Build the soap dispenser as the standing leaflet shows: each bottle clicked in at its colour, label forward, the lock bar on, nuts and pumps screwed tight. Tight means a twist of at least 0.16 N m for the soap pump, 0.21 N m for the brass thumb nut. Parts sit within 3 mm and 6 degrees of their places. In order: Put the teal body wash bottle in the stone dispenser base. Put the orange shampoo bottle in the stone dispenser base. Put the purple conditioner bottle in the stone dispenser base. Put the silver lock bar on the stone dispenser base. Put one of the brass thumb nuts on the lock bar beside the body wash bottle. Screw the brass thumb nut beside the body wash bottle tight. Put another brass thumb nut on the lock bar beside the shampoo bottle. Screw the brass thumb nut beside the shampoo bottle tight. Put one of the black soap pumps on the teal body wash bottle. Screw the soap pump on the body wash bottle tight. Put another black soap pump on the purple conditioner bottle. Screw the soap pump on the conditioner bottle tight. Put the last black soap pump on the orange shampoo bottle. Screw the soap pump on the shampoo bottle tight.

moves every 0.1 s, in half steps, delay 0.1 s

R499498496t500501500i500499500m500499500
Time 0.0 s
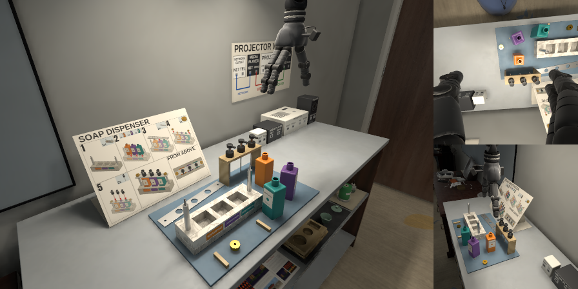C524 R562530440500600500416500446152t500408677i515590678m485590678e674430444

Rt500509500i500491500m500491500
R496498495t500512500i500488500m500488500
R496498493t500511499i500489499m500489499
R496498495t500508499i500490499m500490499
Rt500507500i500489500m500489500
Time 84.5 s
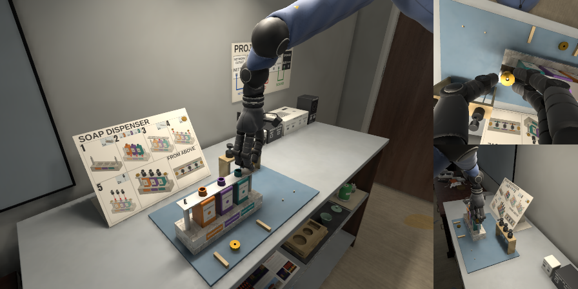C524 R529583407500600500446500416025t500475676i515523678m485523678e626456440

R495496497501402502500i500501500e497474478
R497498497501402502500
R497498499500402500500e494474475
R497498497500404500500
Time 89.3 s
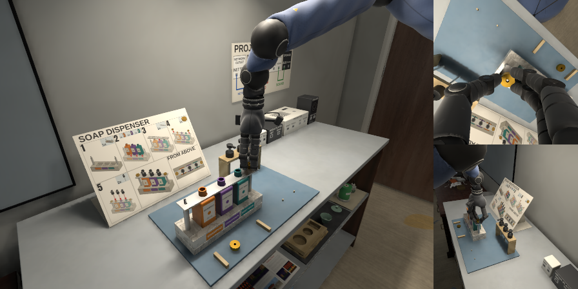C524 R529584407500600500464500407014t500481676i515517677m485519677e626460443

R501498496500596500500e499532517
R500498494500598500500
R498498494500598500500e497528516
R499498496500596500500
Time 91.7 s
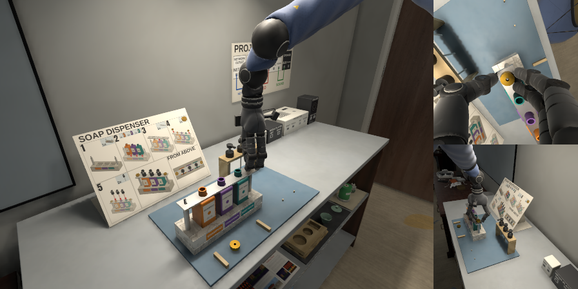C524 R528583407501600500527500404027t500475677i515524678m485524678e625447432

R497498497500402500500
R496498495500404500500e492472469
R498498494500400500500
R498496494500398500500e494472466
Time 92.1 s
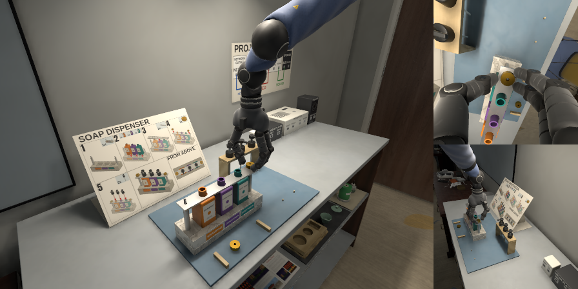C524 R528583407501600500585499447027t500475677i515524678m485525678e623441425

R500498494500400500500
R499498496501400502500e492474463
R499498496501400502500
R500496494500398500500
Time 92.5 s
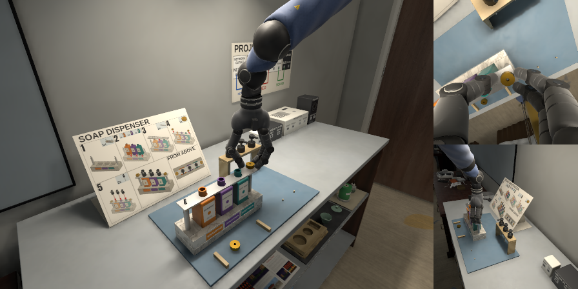C524 R528583406500600500598500522027t500474677i515524678m485525678e622434416

R500498494500398500500e487476460
R501498496500398500500
R503500495500398500500
R503502497500400500500e487484458
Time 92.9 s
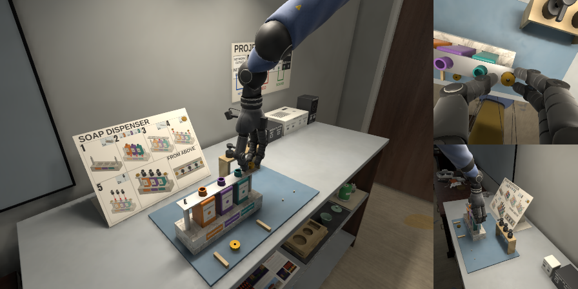C524 R528583406501600501554499584027t500474677i515524678m485525678e619428407

R503502497500400500500t500501500i500499500
R503500495500406500500t500505500i500495500m500495500e493494483
R501498497500420500500e505512528
R500498500500446500500t500505500i500495500e509520541
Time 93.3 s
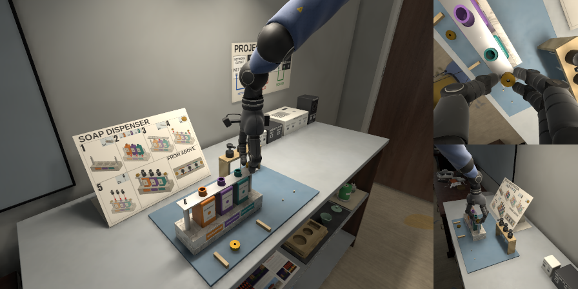C524 R529584405500600501485499599023t500477677i515522678m485523678e617425399

Rt500505500i500501500m500501500
R501498496500496500500t500501500i500499500m500499500
Rt500507497i500495498m500495498
Rt500512495i500490497m500490497
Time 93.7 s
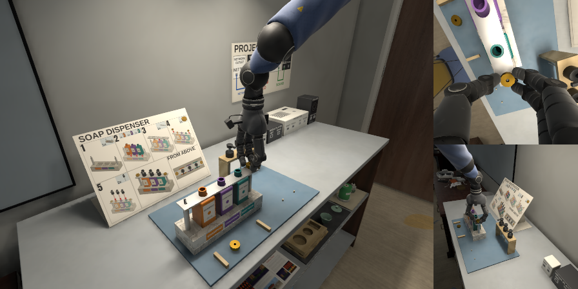C524 R529584405500600500468500595019t500480677i515520678m485521678e619427404

Rt500514494i500488496m500487496
R499498498500506500500
R497498499500532500500t500514494i500489496m500488496e504524541
R497498499500562500500e510540566
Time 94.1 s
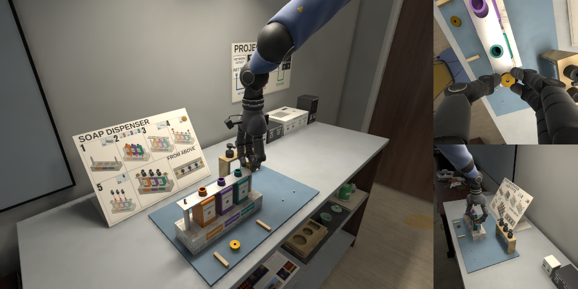C524 R529584405500600500473500596015t500481676i515517678m485519678e619427404

R497498499500584500500
R497498499500596500500
R497498499500602500500
R497498499500602500500
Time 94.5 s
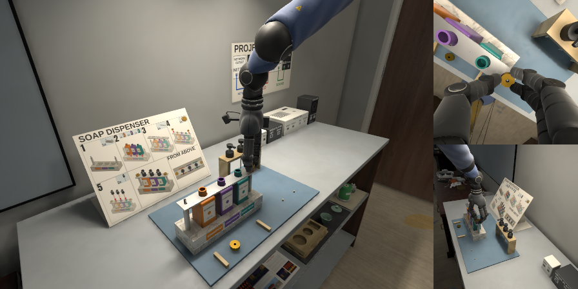C524 R528584406500600500537500593014t500481676i515517677m485519678e622434416

R497496499500602500500e501532535
R497498499500602500500
R497498499500602500500
R500498500500600500500e500532534
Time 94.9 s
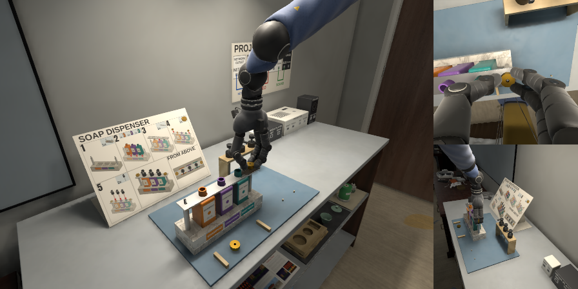C524 R528584406500600500592500540014t500481676i515517677m485519678e623441425

R500498500500598500500
R499496498499596498500
R500498500500596500500e501534529
R502498499500598500500
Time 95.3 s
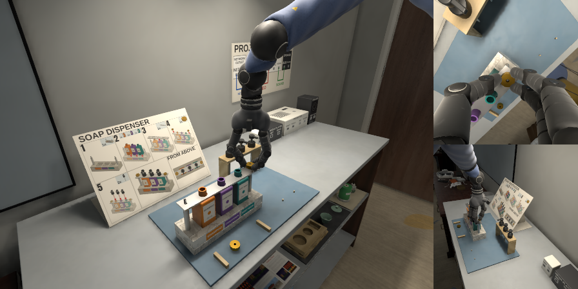C524 R528584407500600500595500467014t500481676i515517677m485519678e624448433

R501498497500598500500e500532527
R501498497500598500500
R501498497500598500500
R501498497500596500500e500532521
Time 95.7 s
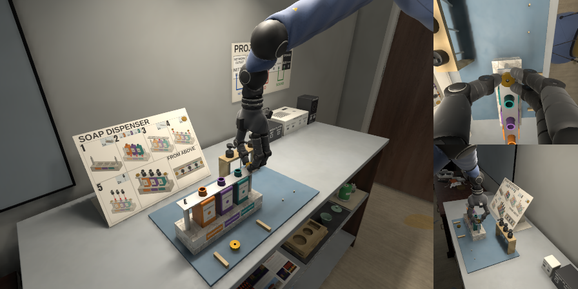C524 R528584407500600500547500412014t500481676i515517677m485519678e625455439

R501498497499594498500
R501496496499588498500e498510507
R501498496500584500500
R501498496502588499500e498520513
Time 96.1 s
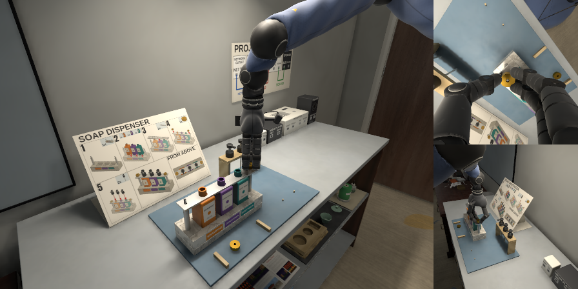C524 R529584407500600500480500402014t500481676i515517677m485519678e626459442

R501498496500594500500
R501498496500596500500e499528517
R501498496500596500500
R500496494500598500500
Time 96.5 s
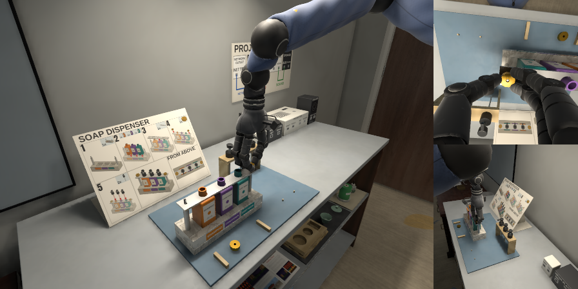C524 R529584407500600500421500439014t500481676i515517677m485519678e626464446

R499498496500596500500e496528514
R499498496499594498500
R498496494499588498500e496502499
R499496496500580500500e498468480
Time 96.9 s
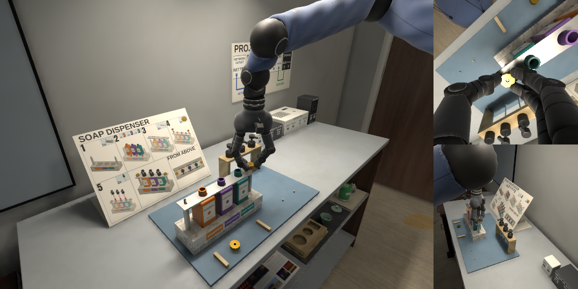C524 R529584406500600500400500507014t500481676i515517677m485519678e626470449

R499496496502556499500t500507497i500495498m500494498e498470482
R499494498502526499500t500501500i500500501m500500501
R500494500500490500500t500498500i500502500m500501500
R500494500500456500500t500498500i500503500m500503500
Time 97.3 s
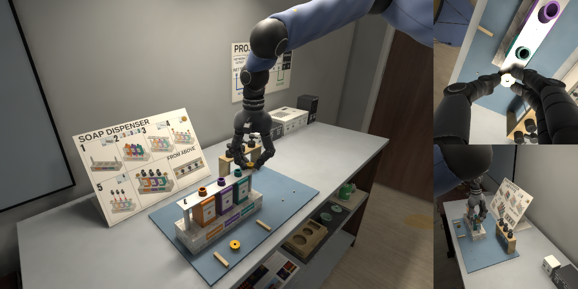C524 R529584406500600501408500538017t500480676i515518678m485520678e625465446

R500494500500428500500t500497499i500504499m500504499e503478489
R499494498500412500500
R499496498500404500500t500498500m500502500e503474484
R500498500500404500500i500501500
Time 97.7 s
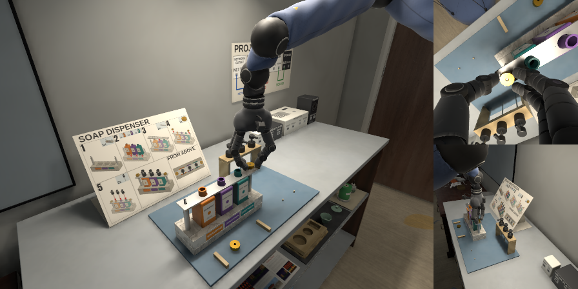C524 R529583406500600500401500483023t500477676i515522677m485523677e626461443

R500496500500404500500t500499501i500502501e500474481
R498496501500402500500t500499500
R497498499500402500500t500499500e500472479
R497498499500402500500t500499500
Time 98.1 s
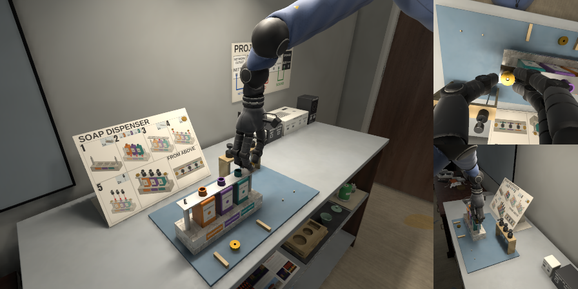C524 R529583407500600500439500421026t500476676i515523678m485524678e626455439

R497496499500402500500e497474476
R497498497501402502500
R497498497501404502500e494474475
R497498497500404500500
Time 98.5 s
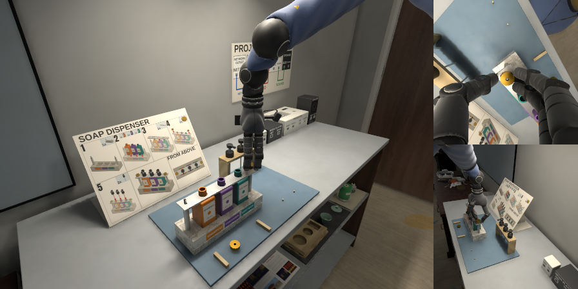C524 R529583407500600500509500400026t500475676i515524678m485524678e626449434

R495496497500402500500e490474470
R497498497500402500500
R497496497501402502500e494472466
R498498494501402502500
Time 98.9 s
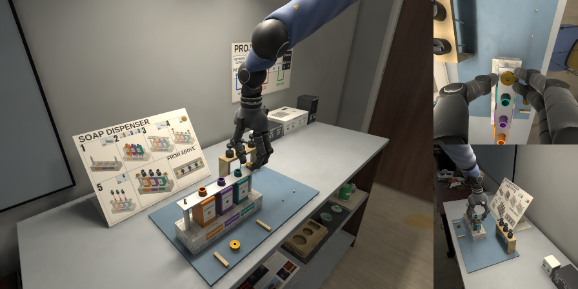C524 R528583407501600500574499433026t500475676i515524678m485524678e624442426

R498496494500400500500
R499498496500398500500e488474464
R498498494500400500500
R500496494501400502500
